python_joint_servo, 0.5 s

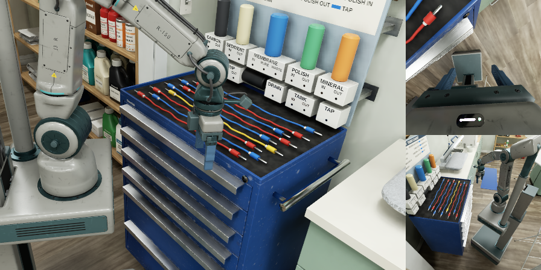R joints 15 1 -5 124 0 54 -19, 394 -116 81, 0 0 -100, 0 -100 0, 85. Torso joints 508. Base. Camera 179 -845 588, 24 83 -51, 97 -23 8
arm.servo_j([0.255, 0.025, -0.081, 2.166, 0.003, 0.950, -0.338])
arm.gripper.move(0.085)
torso.move(0.508)
base.move(0.000, 0.000, 0.000)

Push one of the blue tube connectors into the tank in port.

arm.servo_j([0.253, 0.027, -0.080, 2.165, 0.002, 0.950, -0.334])
base.move(0.030, 0.004, 0.266)
